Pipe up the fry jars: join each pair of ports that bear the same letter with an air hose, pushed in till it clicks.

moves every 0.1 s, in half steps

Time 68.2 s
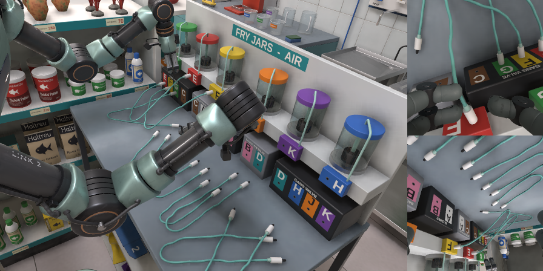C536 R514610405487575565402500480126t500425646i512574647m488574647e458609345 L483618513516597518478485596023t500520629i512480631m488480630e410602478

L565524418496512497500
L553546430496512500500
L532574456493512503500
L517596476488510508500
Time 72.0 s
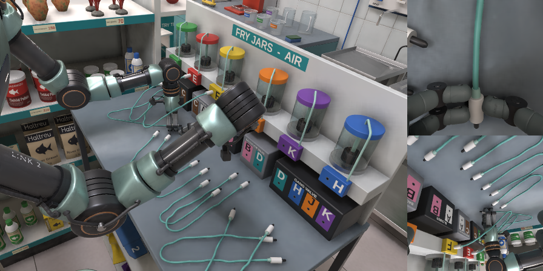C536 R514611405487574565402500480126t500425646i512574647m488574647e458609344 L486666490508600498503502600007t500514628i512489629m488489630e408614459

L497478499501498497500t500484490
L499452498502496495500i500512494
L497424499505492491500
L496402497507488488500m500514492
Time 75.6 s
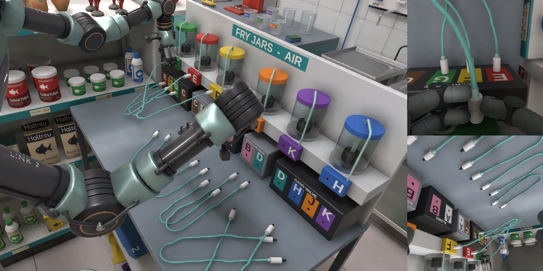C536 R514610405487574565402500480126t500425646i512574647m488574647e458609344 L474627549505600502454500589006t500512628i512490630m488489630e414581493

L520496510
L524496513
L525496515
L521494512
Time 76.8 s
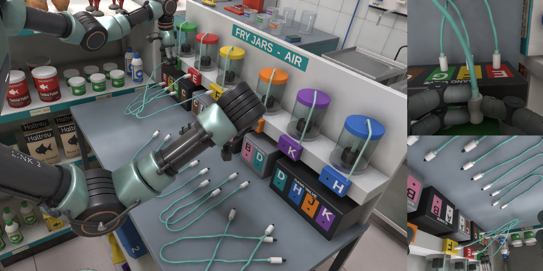C536 R514611405487574565402500480126t500425646i512574647m488574647e459609344 L475627550506600503454500589006t500512628i512490629m488489630e415580493

hold
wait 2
Lt500486492i500511494m500513494
Lt500495496i500503497m500504497
Lt500505501i500494500m500495500
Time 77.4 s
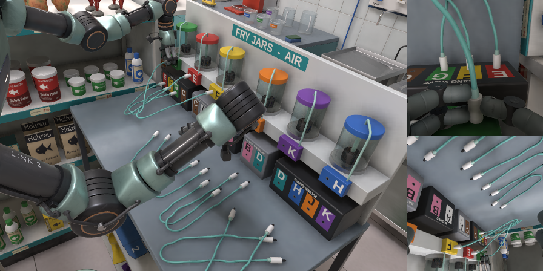C536 R514611405487574565402500480126t500425646i512574647m488574647e458609344 L474627550506600503454500589007t500513628i512489629m488489630e415580493

Lt500508501i500491501m500492500
Lt500508502i500491501m500491501
Lm500494501
L497496495t500502501i500498501m500498501
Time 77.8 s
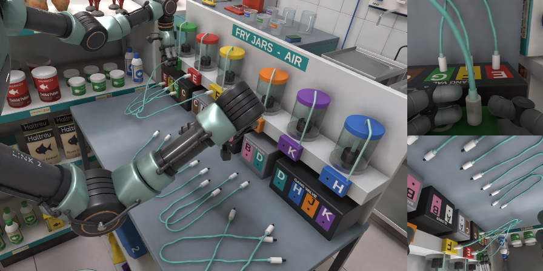C536 R514611406487575565402500480126t500425646i512574647m488574647e458609344 L474627550505600502454500589024t500521630i512480630m488480631e415580493

hold
L497486493t500499500i500501500
L495468485502498499500
L492466469503494496500
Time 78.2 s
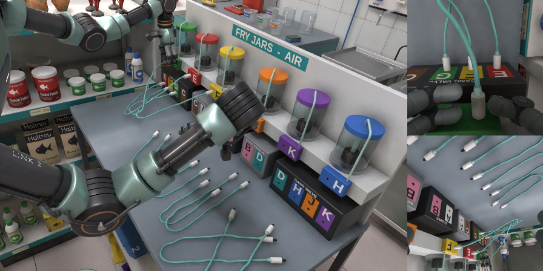C536 R514611405487574565402500480126t500425646i512574647m488574647e458609344 L474623548506600503453500588023t500521630i512480631m488480631e414581493

L487478444505488491500
L484490430505486491500
L484496415504484489500
L484500406505482487500
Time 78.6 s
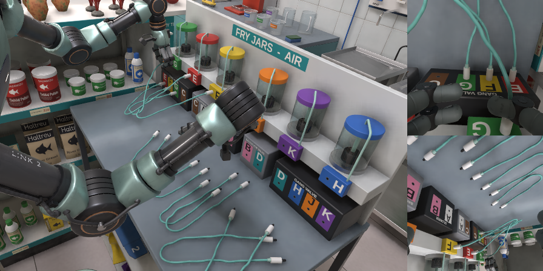C536 R514611405487574565402500480126t500425646i512574647m488574647e458609344 L471622532513599508444500583023t500520630i512480631m488480631e401592492

L481504396507480486500
L481502396507480486500
L482502393505478487500
L483504395505478487500
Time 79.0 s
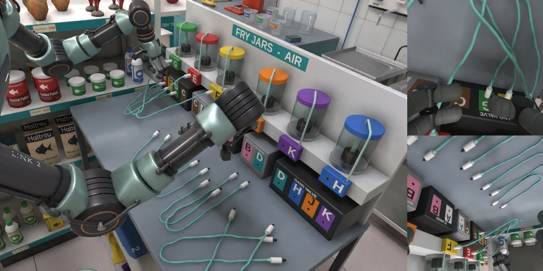C536 R514611405487574565402500480126t500425646i512574647m488574647e458609344 L467623510521596516432502573023t500520630i512480631m488480631e386602488

L484508397505480487500
L487514398506480488500
L494532412502478495500
L506558429497476499500
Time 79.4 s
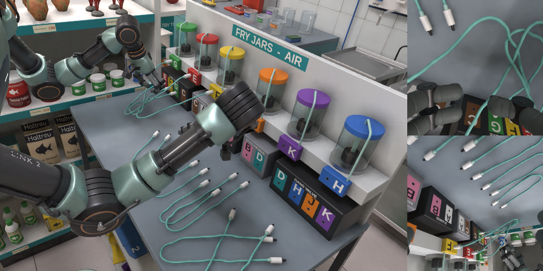C536 R514610405487575565402500480126t500425646i512574647m488574647e458609344 L465629490524594523421506561023t500520630i512480631m488480631e384615471

L515578448494476505500
L519590466492478511500
L522596476491480513500
L523594478492480511500
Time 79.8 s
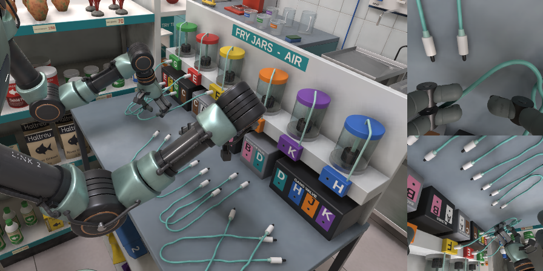C536 R514611405487574565402500480126t500425646i512574647m488574647e458609345 L470649483513597520411502546023t500520630i512480631m488480631e391622451

L517578481494484510500
L511554486495488507500
L507528492
L503510496
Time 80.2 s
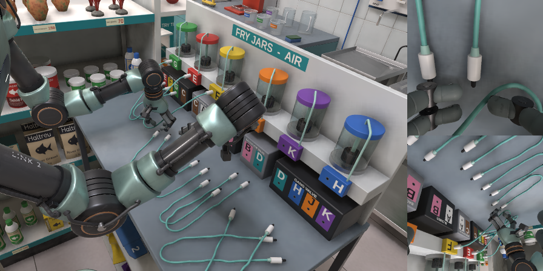C536 R514611405487574565402500480126t500425646i512574647m488574647e458609344 L472660481507598518408500540023t500520630i512480631m488480631e395623445

hold
hold
hold
L497498499500498500500
L496496495
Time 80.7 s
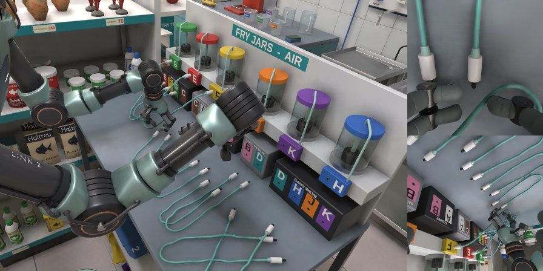C536 R514611405487574565402500480126t500425646i512574647m488574647e458609344 L472660481507598518408500539023t500520630i512480631m488480631e395623445

L491496482499500498500
L485498469
L484506468499500498500
L487514473
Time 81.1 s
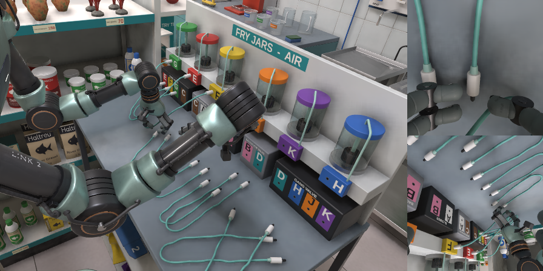C536 R514611405487574565402500480126t500425646i512574647m488574647e458609344 L470660476508598517408501539023t500520630i512480631m488480631e392624441

L492520484
L496522495
L492514502
L489504505
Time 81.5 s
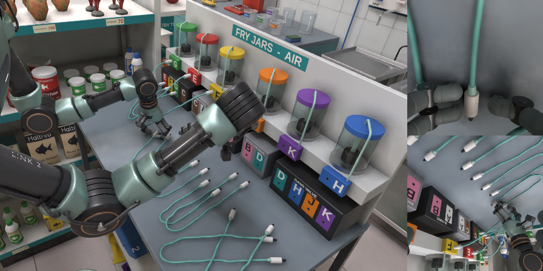C536 R514611405487574565402500480126t500425646i512574647m488574647e458609344 L469665474508598517408501539023t500520630i512480631m488480631e390625439

L492504502
L496506500
hold
hold
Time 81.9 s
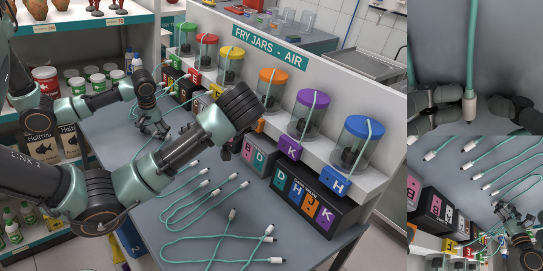C536 R514611405487574565402500480126t500425646i512574647m488574647e458609344 L468665474509598517408501539022t500520630i512481630m488480631e389625439

hold
Lt500495500i500504501m500506500
L497500499
Li500504501m500506500
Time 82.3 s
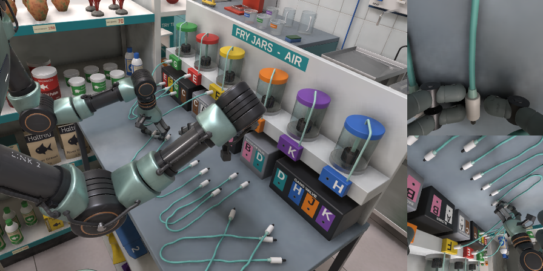C536 R514611405487574565402500480126t500425646i512574647m488574647e458609344 L468665474509598517408502539014t500516630i512484630m488485631e389625439

Lt500497500i500504501m500506500
Lt500497500i500504501m500506500
Lt500497500i500504501m500506500
Lt500502499i500504501m500500499
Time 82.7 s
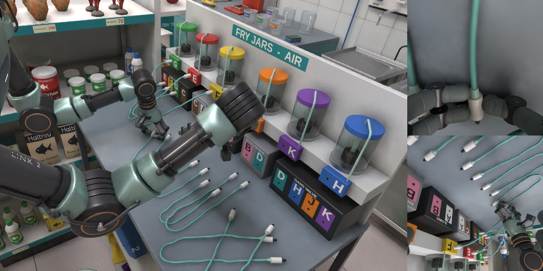C536 R514611405487574565402500480126t500425646i512574647m488574647e458609344 L468665474509598517408501539009t500515630i512488630m488489632e389625439

Lt500499498i500501500m500503498
Lt500491494i500504497m500508495
Lt500485491i500509495m500512493
L498494501t500483489i500512493m500514491
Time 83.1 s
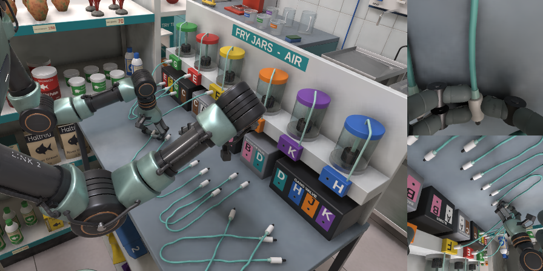C536 R514611405487574565402500480126t500425646i512574647m488574647e458609344 L468666474508598517408501539006t500513629i512489629m488490630e389625439

L498476505503502501500m500515491
L502456513506506504500t500484489
L505442529511514510500i500512493
L505438544515520517500
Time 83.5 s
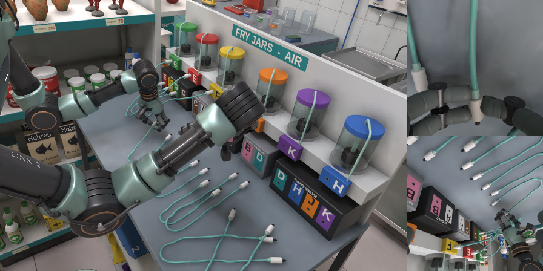C536 R514610405487574565402500480126t500425646i512574647m488574647e458609344 L468656479505597522411494546006t500513629i512489629m488490630e393624441

L505442548518522518500
L507450548518522520500
L510464548517522521500
L513474549517524521500
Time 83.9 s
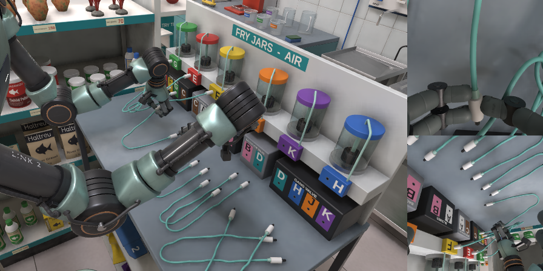C536 R514611405487574565402500480126t500425646i512574647m488574647e458609344 L470647490495594534422475558006t500513629i512489629m488490630e402621445

L514488553517524521500
L517502554517522521500
L520514555517522521500
L522522556517522521500
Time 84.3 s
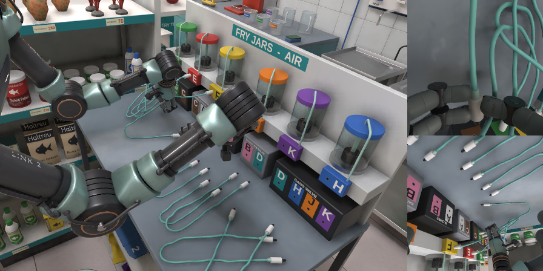C536 R514611405487574565402500480126t500425646i512574647m488574647e458609344 L475648503487587547439456566006t500513629i512489629m488490630e409618449

L525526557516522519500
L525526557514522520500
L523526558514522520500
L525526557514520520500
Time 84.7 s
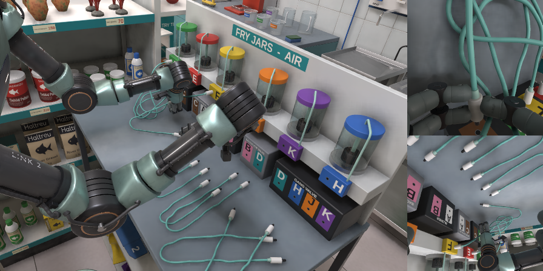C536 R514611405487574566402500480126t500425646i512574647m488574647e458609344 L481654515483579559458440569006t500513628i512489629m488490630e416613452

L522520547511514513500
L516514534505508506500
L506508522
hold
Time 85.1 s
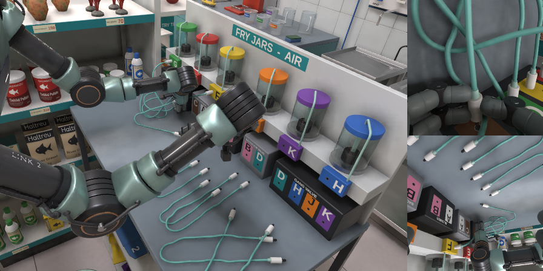C536 R514611405487574565402500480126t500425646i512574647m488574647e458609344 L485656521482576563465435568006t500513628i512489629m488490630e421609454

hold
hold
L499500503496500502500
L501498506495500504500
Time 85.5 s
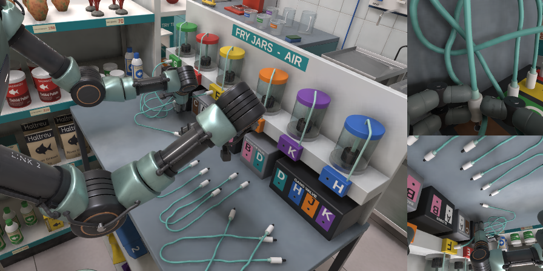C536 R514611405487574566402500480126t500425646i512574647m488574647e458609344 L485656521482576562466436569006t500513628i512489629m488490630e422608454

L501498506
L503500505496500502500
L505500506
L508500507
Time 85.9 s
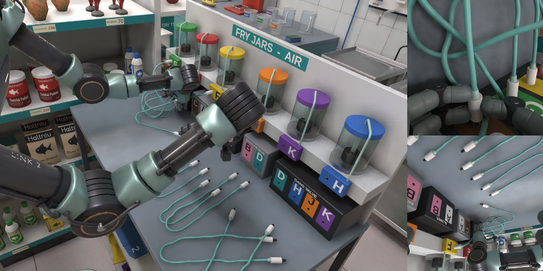C536 R514610405487574566402500480126t500425646i512574647m488574647e458609344 L486656523481577561468436570006t500513628i512489629m488490630e424606456

L509500509
L513498509
L517496512
L519496513
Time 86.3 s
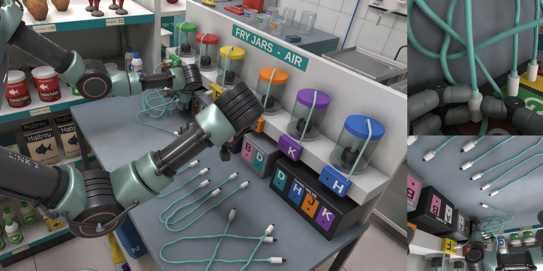C536 R514610405487574566402500480126t500425646i512574647m488574647e458609344 L488656523480576561468436570006t500513628i512489629m488490630e427603456

L522496514
L526494517
hold
L519496513
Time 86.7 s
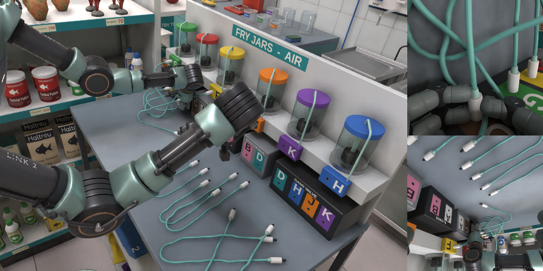C536 R514610405487574566402500480126t500425646i512574647m488574647e458609344 L489656524480576561468436570006t500513628i512489629m488490630e429601457

hold
hold
L507496505
L498498501
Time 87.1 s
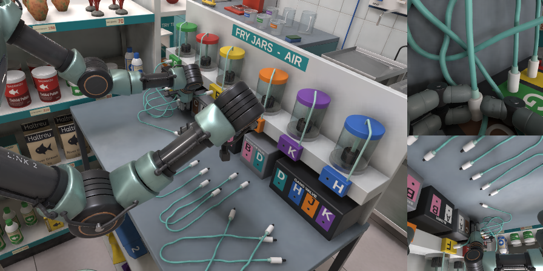C536 R514610405487574566402500480126t500425646i512574647m488574647e458609344 L489656524481576562468436570006t500513629i512489629m488490630e428602457

L496500497
L496500497
hold
hold
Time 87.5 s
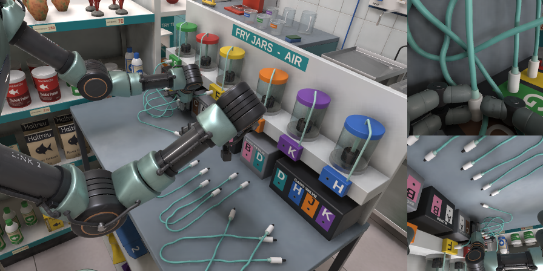C536 R514611405487574565402500480126t500425646i512574647m488574647e458609344 L489656524481576562468436570006t500513629i512489629m488490630e426604456

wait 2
Lt500486490i500511494m500514492
Lt500494496i500503498m500505496
Lt500504501i500494501m500494500
Lt500508502i500491501m500491500
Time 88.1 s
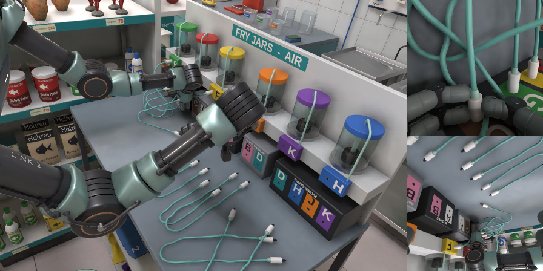C536 R514611405487574565402500480126t500425646i512574647m488574647e458609344 L489656524481576562468436570011t500515629i512487629m488487630e426604456

Lt500508502i500491502m500490501
Lt500507501i500495501m500494500
Lm500498500
Lt500503500
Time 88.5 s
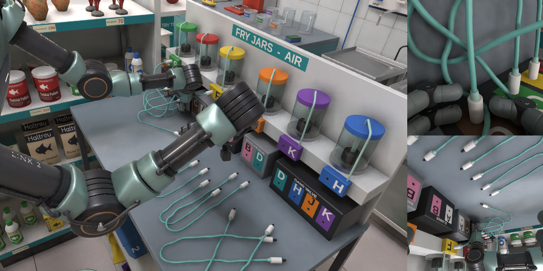C536 R514611405487574565402500480126t500425646i512574647m488574647e458609344 L488656524481577561468436570025t500522630i512480631m488480631e426604456

L495490489
L491476476497502499500t500501500
L480464463493508499500
L465458459486516498500t500499500
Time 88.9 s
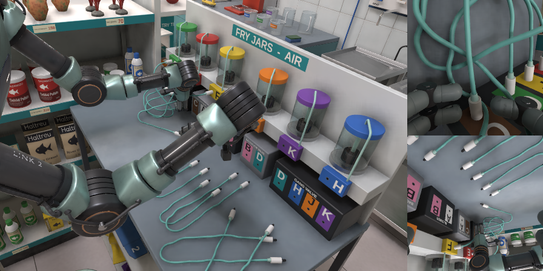C536 R514611406487575565402500480126t500425646i512574647m488574647e458609344 L485652519484579559471439574025t500523630i512480631m488480631e422608454

L453456458483522497500
L447458459481526498500t500499500
L445466460478528500500t500499500
L455474462478530500500t500499500
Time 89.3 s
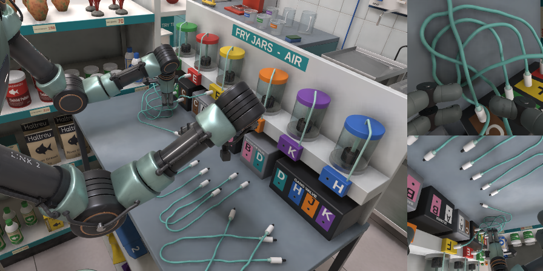C536 R514610405487574566402500480126t500425646i512574647m488574647e458609344 L475644510497588548486452586024t500522630i512480631m488480631e407616455

L465478459478530500500t500499500
L479482457477528498500
L495484452477528498500
L510490447478530500500
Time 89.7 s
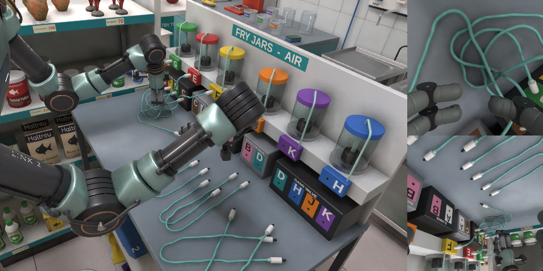C536 R514611405487574565402500480126t500425646i512574647m488574647e458609344 L472641500507594533506467594024t500521630i512480631m488480631e399618459

L522494445478530500500
L531500443477530498500
L532508447479528497500
L534516451479528497500
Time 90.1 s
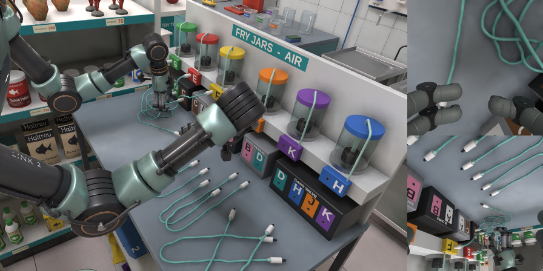C536 R514611405487574565402500480126t500425646i512574647m488574647e458609344 L479642488514598514527483595023t500521630i512480631m488480631e402618457

L534524455477528498500
L536532459477530498500
L534536464479528497500
L527528474483522497500
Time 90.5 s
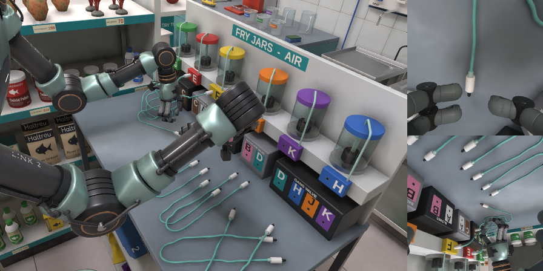C536 R514611405487574565402500480126t500425646i512574647m488574647e458609344 L487649479516599495546497589023t500521630i512480631m488480631e406616456

L518520482488514497500
L506510490495508498500
hold
hold
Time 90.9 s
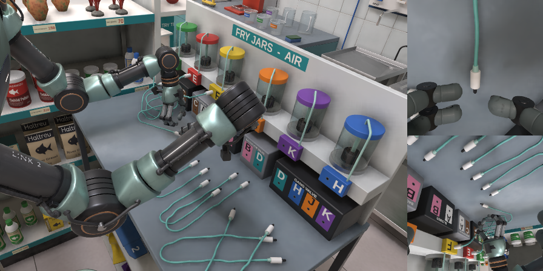C536 R514611405487574565402500480126t500425646i512574647m488574647e458609344 L489652477516598490551500586023t500521630i512480631m488480631e407616456

hold
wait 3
L498498501
hold
hold
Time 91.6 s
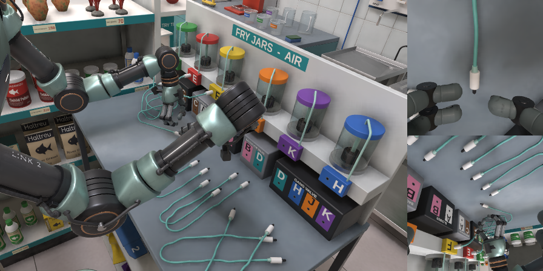C536 R514611405487574565402500480126t500425646i512574647m488574647e458609344 L489652478516598490551500586023t500521630i512480631m488480631e407616456

L499500498
L502516495498498501500
L503532492498496501500
L503542492498496501500
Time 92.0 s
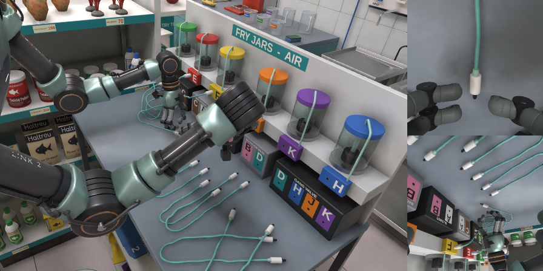C536 R514611405487574565402500480126t500425646i512574647m488574647e458609344 L489657477516598490549501587023t500521630i512480631m488480631e407616455

L502546495498496501500
L499538498
L497526499
L497518499
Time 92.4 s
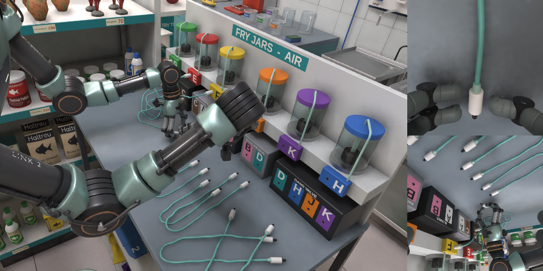C536 R514611405487574565402500480126t500425646i512574647m488574647e458609344 L490664477515598489548502588023t500521630i512480631m488480631e407617454

L499512498
L499506498
L497502499i500500501
Li500500501
hold
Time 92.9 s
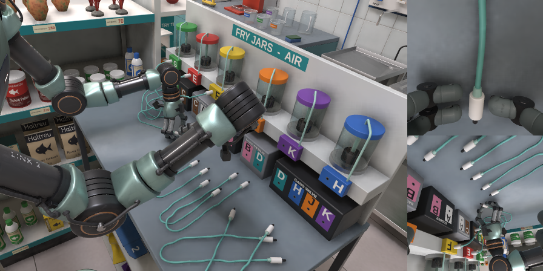C536 R514611405487574565402500480126t500425646i512574647m488574647e458609344 L490666476515598489548502588023t500521630i512481630m488480631e407617454

Lt500496500i500503501m500504500
Lt500495500i500504501m500505500
Lm500505500
Lt500497500i500504501m500505500
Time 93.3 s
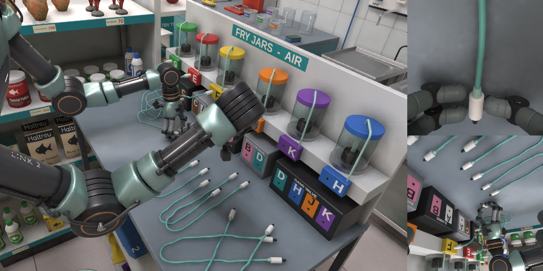C536 R514611405487574565402500480126t500425646i512574647m488574647e458609344 L490666476515598489548502588014t500516630i512484629m488485631e407617454

Lt500497500i500504501m500505500
Lt500497500i500504501m500505500
Lt500501500i500504501m500501500
Lt500498498i500501500m500502499
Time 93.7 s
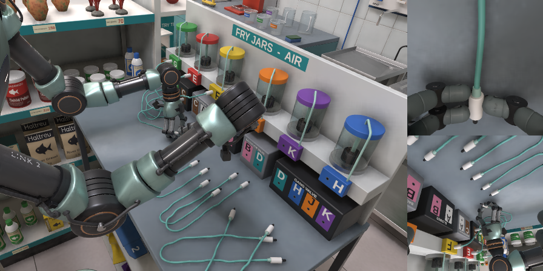C536 R514610405487574565402500480126t500425646i512574647m488574647e458609344 L490665476515598489548502588010t500516630i512488630m488488631e407617454

Lt500491494i500505497m500507495
Lt500485490i500509495m500512493
L498498501t500484490i500511494m500513492
L499486503502496499500i500512494m500514493
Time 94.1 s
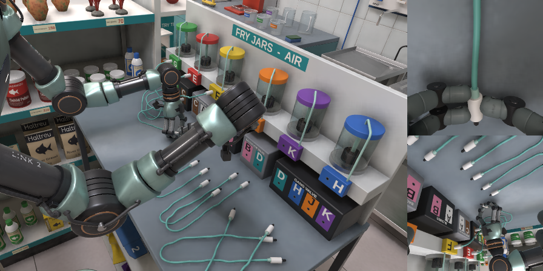C536 R514611405487574565402500480126t500425646i512574647m488574647e458609344 L490666477515598489548502588006t500513628i512489629m488489630e407617454

L502472508502488499500t500486491i500511495m500513493
L503472516500478500500t500489494i500509497m500510495
L504476522500470500500i500509496m500511495
L503484525500468500500
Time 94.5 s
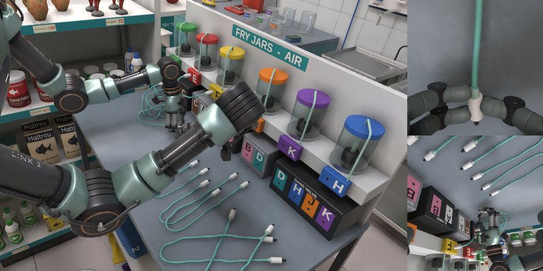C536 R514611405487574565402500480126t500425646i512574647m488574647e458609344 L491661481517598493531502595006t500513629i512489630m488490630e407616456

L506488526502466499500t500488493
L505492524502466499500
L503492525500466500500
L503494525500466500500
